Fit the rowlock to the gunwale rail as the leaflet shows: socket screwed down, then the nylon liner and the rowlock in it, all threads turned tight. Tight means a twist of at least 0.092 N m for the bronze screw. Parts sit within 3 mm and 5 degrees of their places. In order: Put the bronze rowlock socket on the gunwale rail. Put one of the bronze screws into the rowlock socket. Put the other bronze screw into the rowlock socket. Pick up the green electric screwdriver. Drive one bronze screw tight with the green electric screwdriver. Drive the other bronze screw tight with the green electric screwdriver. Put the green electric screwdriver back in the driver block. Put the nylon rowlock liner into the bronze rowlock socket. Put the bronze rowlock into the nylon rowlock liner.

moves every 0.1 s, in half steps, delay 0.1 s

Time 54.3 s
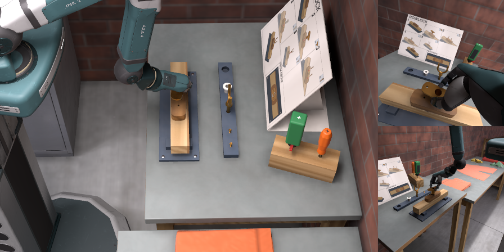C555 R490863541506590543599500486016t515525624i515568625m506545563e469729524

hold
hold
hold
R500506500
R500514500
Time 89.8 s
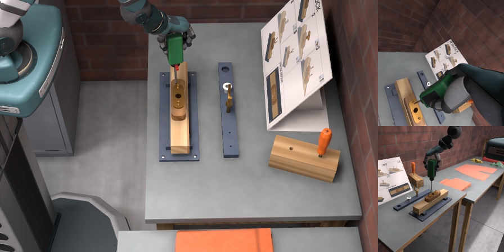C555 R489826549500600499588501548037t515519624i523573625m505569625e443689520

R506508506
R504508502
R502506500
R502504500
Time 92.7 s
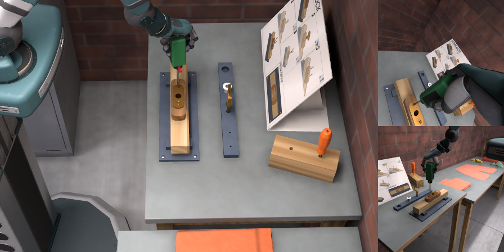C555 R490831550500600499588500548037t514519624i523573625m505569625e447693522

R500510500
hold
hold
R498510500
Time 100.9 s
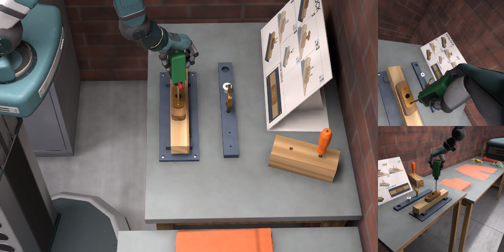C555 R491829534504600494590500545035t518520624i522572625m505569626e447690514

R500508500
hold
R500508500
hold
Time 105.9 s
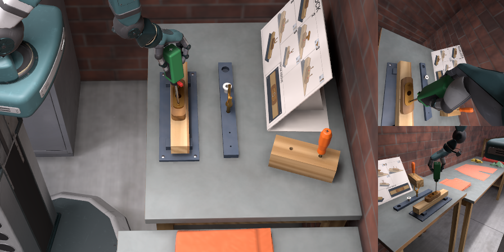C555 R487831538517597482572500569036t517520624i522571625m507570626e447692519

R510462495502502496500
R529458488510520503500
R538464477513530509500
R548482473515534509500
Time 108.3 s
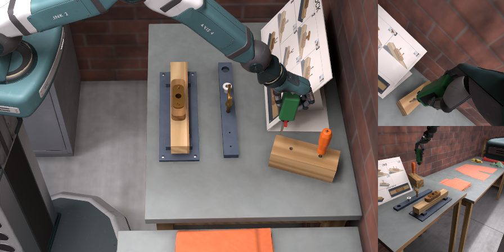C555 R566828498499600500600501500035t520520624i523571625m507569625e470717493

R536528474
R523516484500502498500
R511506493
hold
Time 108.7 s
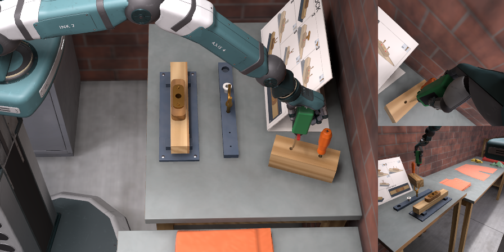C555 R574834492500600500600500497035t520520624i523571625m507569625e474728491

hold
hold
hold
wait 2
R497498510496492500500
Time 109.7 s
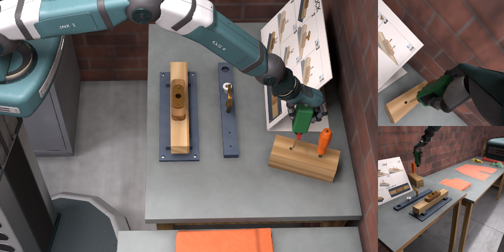C555 R574835495501600496600499505035t520520624i523571625m507569625e474728493

R490502525490482499500
R493500520494488500500
R497500514496492500500
R500506506
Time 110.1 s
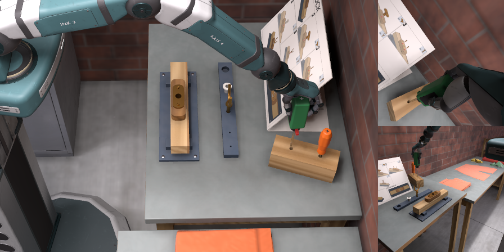C555 R572835500503599489599499517035t520520624i523571625m507569625e474727495

R502512500
R504516498
R504516498
R502514500
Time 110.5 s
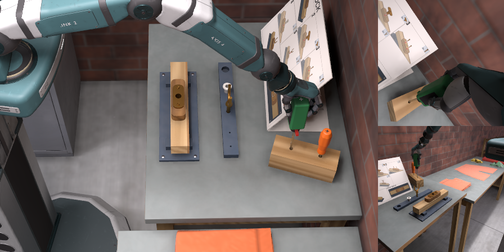C555 R572838500503599488598499519035t520520624i523571625m507569625e475730496

R500512500
hold
hold
hold
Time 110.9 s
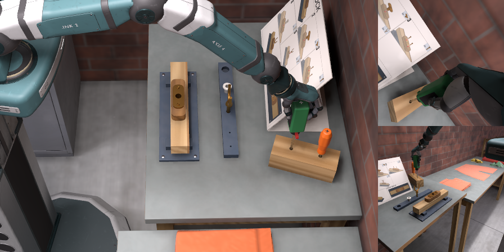C555 R573841500503599488598499519035t520520624i523571625m507569625e475732496

hold
hold
R500516500t502536487i498484495m499483493
R500534500t501529491i499487496m499486495
R496544500502504500500t501524494i499490498m499489497
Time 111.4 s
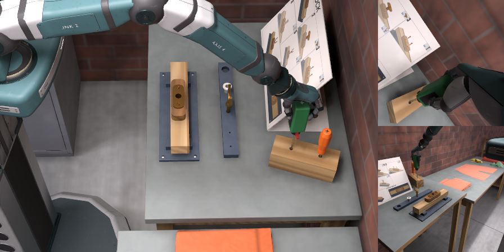C555 R573841500504599488598498519035t520520624i523571625m507569625e475733496

R496556498506510502500t497521495i500492498
R496566496514518505500t498518496i500494499m499491497
R504544496518524501500t497516497i500494499
R496516496518524499500t499515497i500495499m500492497
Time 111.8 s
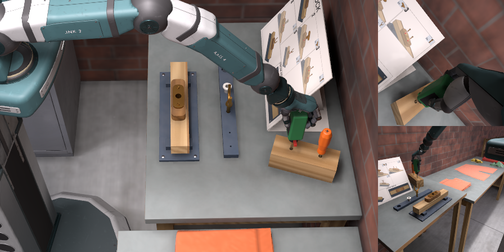C555 R574851500502600494600499510037t517519624i523571625m506570626e477740495

R494512498514520499500
R500512498510514501500t501514497i500496499m500492498
R502510500508510501500t501514498m499493498
hold
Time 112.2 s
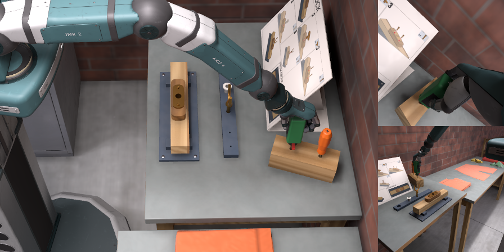C555 R573854500501600503600499497037t516519624i523571625m507570625e477743494

Rt502513498
hold
hold
R500500502t501510499i500497500m500495499
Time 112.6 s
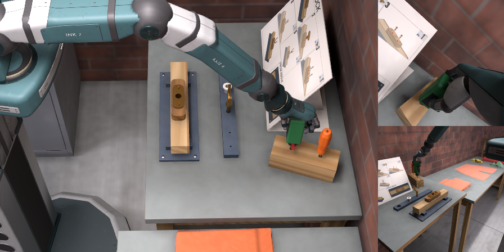C555 R573854500502600504600498495037t517518624i523571625m506570625e477743494

Rt500503500i500499500m500498500
Rt500499500i500501500m500501500
Rt500497500i500503500m500503500
Rt500495500i500505500m500505500
Rt499486499i500515500m500518500
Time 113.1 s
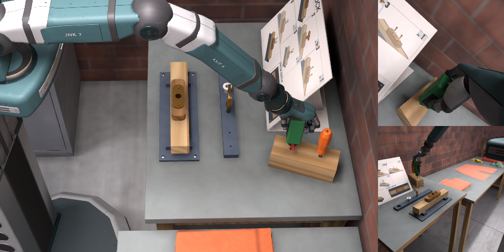C555 R573854500502600504600498495041t517516625i523573625m506572625e477743494

Rt499489499m500515500
Rt499493500
hold
hold
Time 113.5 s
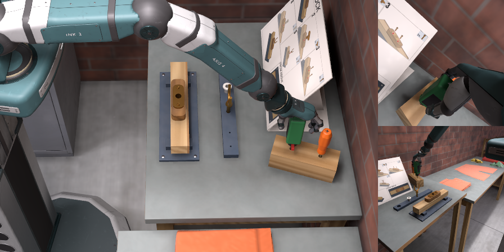C555 R573854500502600504600498495067t516505624i523587625m506587625e477743494

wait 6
R500496500
R500478500
R500456500
R500436498
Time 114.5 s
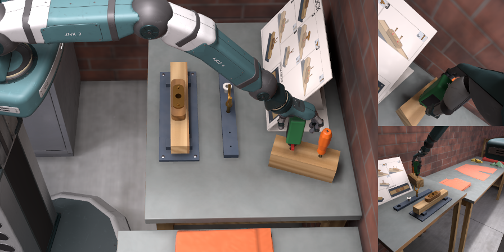C555 R573853500502600505600499495068t515505625i523588625m506588625e477742494

R500430498
R500436500
R500450500
R500464500
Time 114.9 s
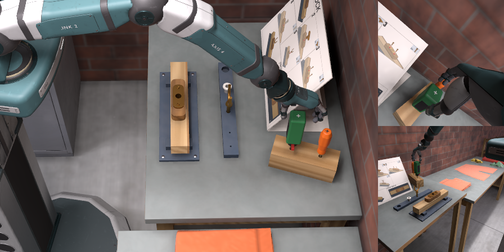C555 R573839500502600504600498495068t516505625i523588625m506588625e475731494

R500476500
hold
hold
R500500500
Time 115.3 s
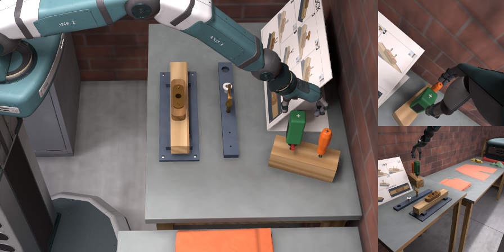C555 R573834500502600504600498495068t516505625i523588625m506588625e474727494

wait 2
Rt499499500i499503501m500495499
Rt500493500i497509501m499478490
Rt500487499i494514499m499463473
Rt500485498i493514498m500462459
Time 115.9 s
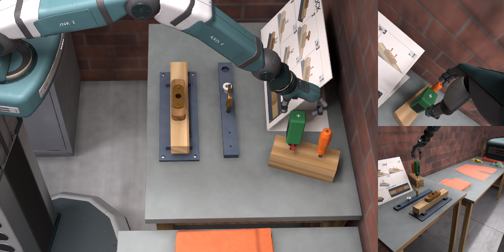C555 R573834500502600504600499495068t515501625i522594626m506574620e474727494

Rt500489498m501477460
Rm500491479
Rm501498492
Rm500500496
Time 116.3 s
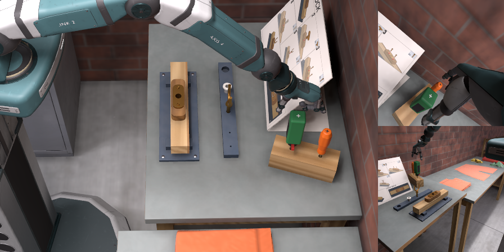C555 R573834500502600504600499495071t515489623i516605624m506544579e474727494

Rt500499500
hold
R498500502t500506502i500497501
R485498517498496494500t500517502i500489502
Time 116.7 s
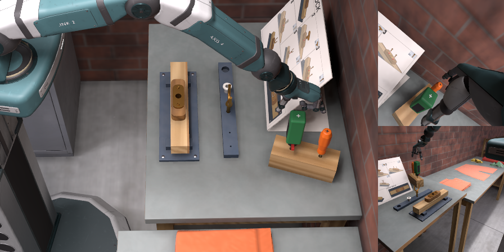C555 R573834500502600504600499495072t515487623i516605624m506544575e474727494

R469498540497490484500i500489501
R452496561498486474500t500512500i500487500
R440496576498482468500t500508499i500489499
R434502584498480468500t500510500i500488500
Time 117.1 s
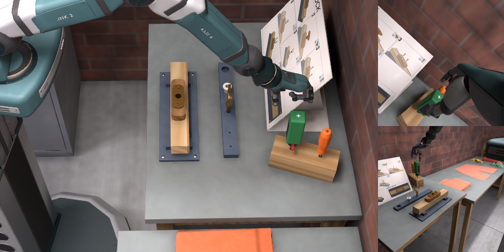C555 R566833509515599504599485503048t515505625i516591625m506544575e472721498

R434508587498480470500t500513500i500487500
R433520589500480476500t500504500i500496500m500500499
R433532591501480484500t501514498i501486499m500500497
R436546588501482492500t500502500i500495500m500500499
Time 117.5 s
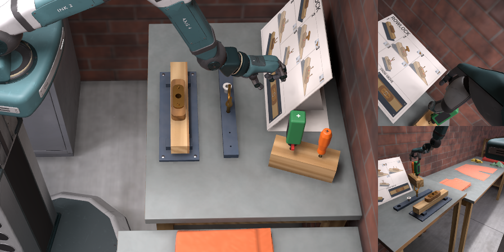C555 R553835526533594506593466517032t515515625i516579625m506544574e469717506

R438554584500482498500t500502500
R440558582500482502500t500505499i500494499
R440560580500484506500t501519496i501481496m500500498
R446568576497484512500t499500500i499502500m500500501
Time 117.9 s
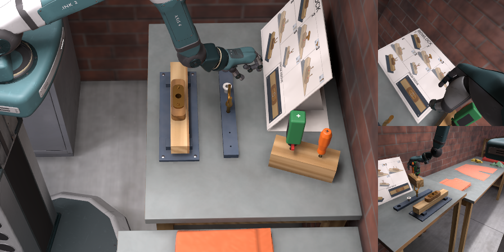C555 R540847543534594510589465528021t516521624i516571625m506544573e469723516

R455576573495484518500t499495501
R468584562490488525500t499489502
R478586553488490531500
R485580541488492529500
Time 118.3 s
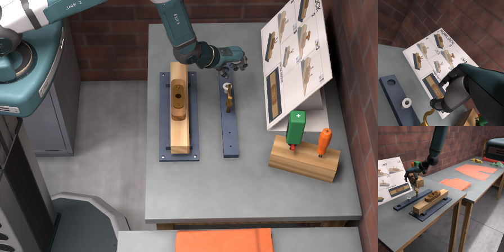C555 R531863556519598507590480539024t515520624i515574625m506544574e469733525

R488568533490494525500
R492548524493496520500
R495530514495498514500
R497514508498498506500
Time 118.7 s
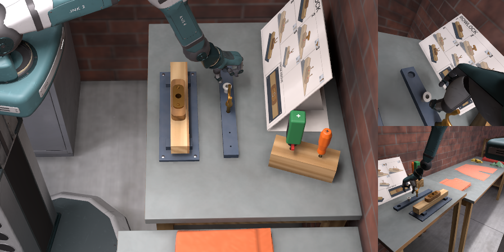C555 R529876562502600501590498543025t515519624i515575625m506544574e469744529

hold
hold
R500500500500500500500
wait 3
R502516500
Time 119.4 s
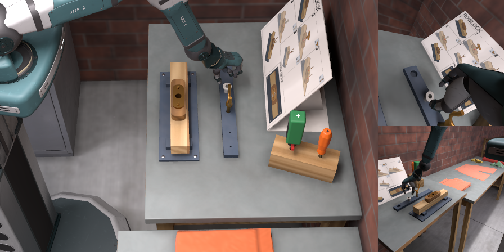C555 R528877563500600500590500543025t515519624i515575625m506544574e469745530

R502534500
R502542500
R502536500
R500528500
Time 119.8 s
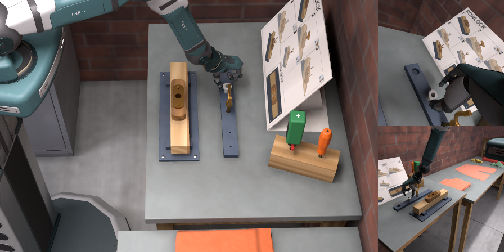C555 R529883563500600500590500543025t515519624i515575625m506544574e469751530

R498520498
R500510500
hold
hold
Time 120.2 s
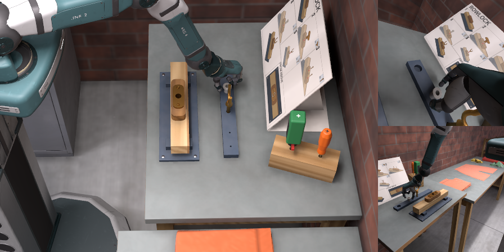C555 R529887563500600500590500543025t515519624i515575625m506544574e469756530

hold
Rt500505500i500496500
hold
Rt500505500
Rt500504500i500496500
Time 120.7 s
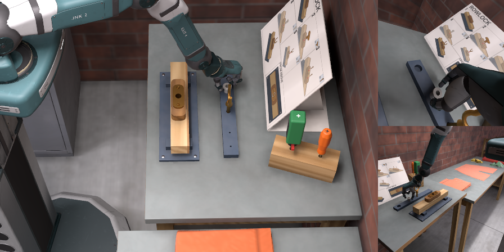C555 R529887563500600500590500543020t515523624i515572625m506544574e469756530

Rt500504500i500496500
Rt500504500
Rt500504500i500496500
Rt500504500i500496500
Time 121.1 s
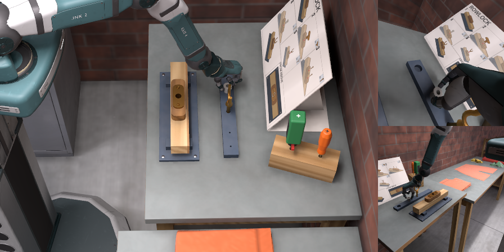C555 R529887563500600500590500543014t515527624i515568625m506544574e469756530

Rt500504500i500496500
Rt500501500i500499500
Rt501505498i501495498m500500498
Rt501509497i501491497m500500497
Rt501510497
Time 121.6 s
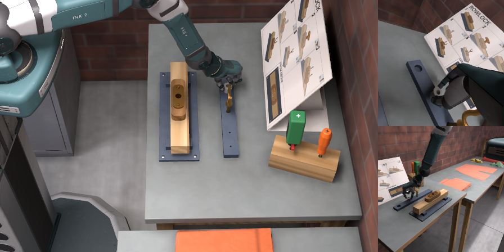C555 R529887563500600500590500543011t515529624i516566625m506544573e469756530

Rm500500497
Rm500500497
Rm500500497
Rm500500497
R500490498
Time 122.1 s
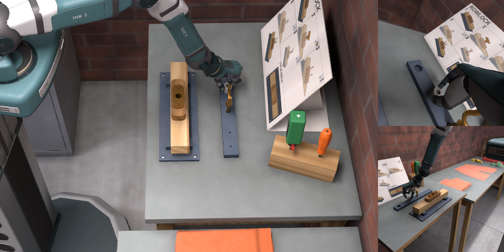C555 R529887563500600500590500543010t515530624i515566625m506544569e469756530

R498474498m500500497
R494450500
R490428499m500500497
R478416494
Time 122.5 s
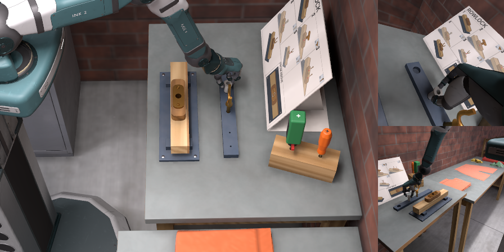C555 R528882562500600500590500543010t515530624i515566625m506544566e469750530

R465414487500500502500m500501498
R449422478
R432438467
R421460458
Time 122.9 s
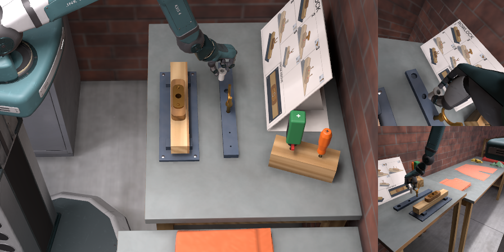C555 R522865560500600500590500543011t515530624i515566625m506545564e467731529

R415480452
R413492450500502502500
R413496450
R421498454500502502500
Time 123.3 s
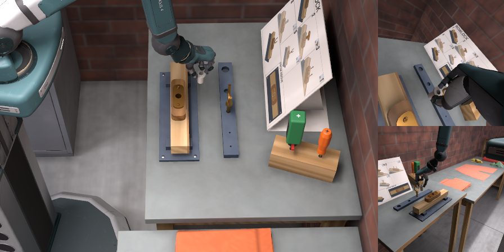C555 R505859551500600500590500543011t515530624i515566625m506545564e464720527

R434502463
R454508475
R473516486
R488516493
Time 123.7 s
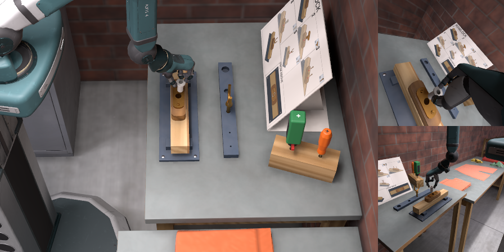C555 R491859543500600500591500542011t515530624i515566625m506545564e464719526

hold
R500502500500500500500
hold
hold
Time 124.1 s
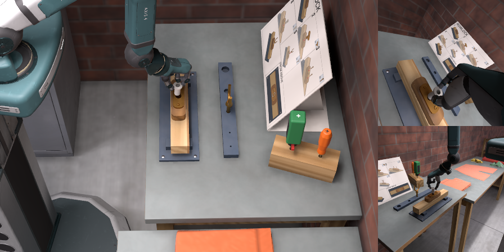C555 R490862542500600500591500542011t515530624i515566625m506545564e464720526

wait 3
R502504496
R504508494
R502510496
R502512498
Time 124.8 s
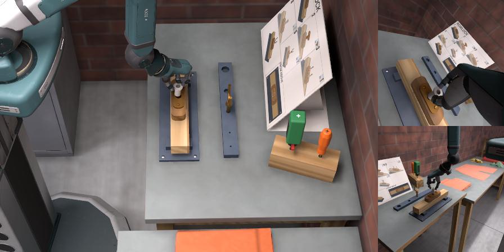C555 R490862542500600500591500542011t515530624i515566625m506545564e465721526

R500512500
R500510500
hold
R500502498
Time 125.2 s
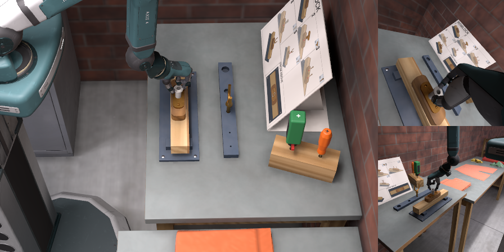C555 R490865542500600500591500542011t515530624i515566625m506545564e466724526

hold
hold
R498510500
R496520500
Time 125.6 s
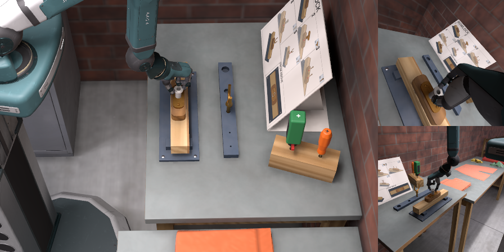C555 R490865542500600500591500541011t515530624i515566625m506545564e466724526

R498524500
R498522500500500500500
R498518500
R498516498
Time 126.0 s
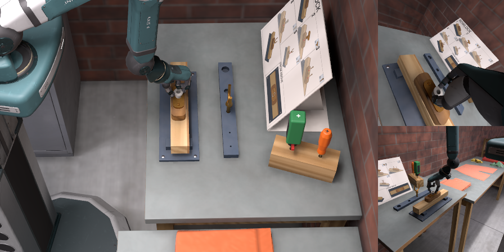C555 R490869542500600500591500542011t515530624i515566625m506545564e467728527

hold
hold
R500500500500500500500
hold
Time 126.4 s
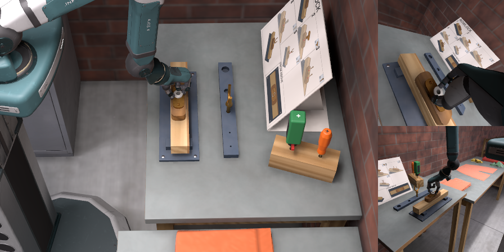C555 R490871542500600500591500542011t515530624i515566624m506545564e467730527

hold
hold
Rt499507498i501492499m500500499
Rt500503499i501497499
Rt500499500i500501500m500500501
